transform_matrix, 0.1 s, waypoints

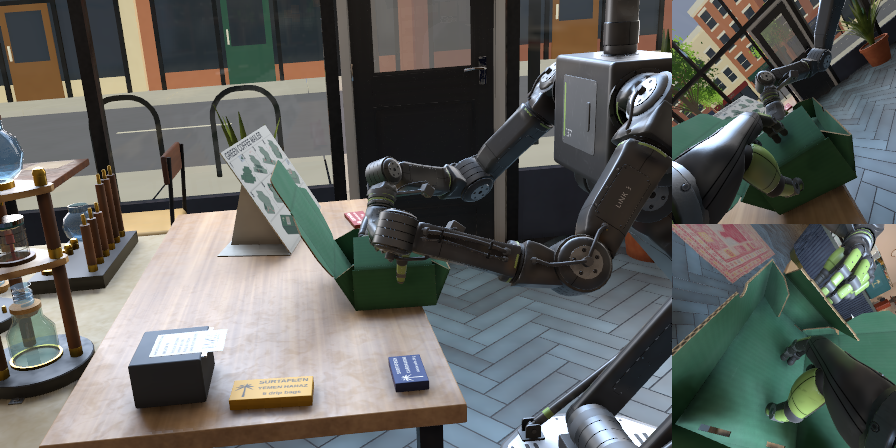R 512 -35 797, 14 0 -99, 14 99 2, 69, tips 14 4 124, 23 88 125, 7 88 125, -10 41 64, -21 39 58. L 493 115 876, -3 -49 -87, 3 87 -49, 67, tips 15 -5 124, 24 -89 125, 6 -84 125, -10 -41 66, -22 -39 60. Base. Camera 641 1320 1329, -3 -96 -29, -100 5 -7
right matrix: -0.980 0.138 0.142 0.512 0.140 0.990 0.001 -0.035 -0.141 0.020 -0.990 0.797; gripper: 0.069; thumb: 0.014 0.004 0.124; index: 0.023 0.088 0.125; middle: 0.007 0.088 0.125; ring: -0.010 0.041 0.064; little: -0.021 0.039 0.058
left matrix: -0.999 0.035 -0.030 0.493 0.045 0.869 -0.493 0.115 0.009 -0.494 -0.869 0.876; gripper: 0.067; thumb: 0.015 -0.005 0.124; index: 0.024 -0.089 0.125; middle: 0.006 -0.084 0.125; ring: -0.010 -0.041 0.066; little: -0.022 -0.039 0.060
base: 0.000 0.000 0.000

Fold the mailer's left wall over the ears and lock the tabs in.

right matrix: -0.979 0.146 0.140 0.512 0.149 0.989 0.010 -0.036 -0.137 0.031 -0.990 0.791; gripper: 0.067; thumb: 0.016 0.006 0.124; index: 0.024 0.088 0.125
left matrix: -0.999 0.034 -0.031 0.493 0.044 0.881 -0.470 0.116 0.011 -0.471 -0.882 0.865; gripper: 0.070; thumb: 0.015 -0.004 0.124; index: 0.024 -0.090 0.125; middle: 0.007 -0.091 0.125; little: -0.021 -0.039 0.060
